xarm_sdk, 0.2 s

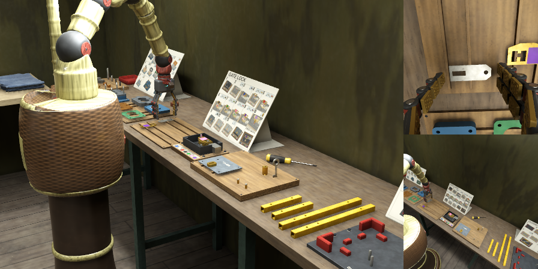R 466 463 42, 0 0 -100, -97 -26 0, 91. Base. Camera -19 -1983 801, 25 91 -33, 96 -27 -1
arm.set_servo_cartesian([466.4, 462.7, 42.5, -180.0, 0.0, -75.0])
arm.set_gripper_position(583)
base.move(0.0, 0.0, 0.0)

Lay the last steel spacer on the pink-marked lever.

arm.set_servo_cartesian([466.9, 464.1, 36.2, -176.1, -0.1, -75.0])
base.move(0.1, -0.1, 0.0)
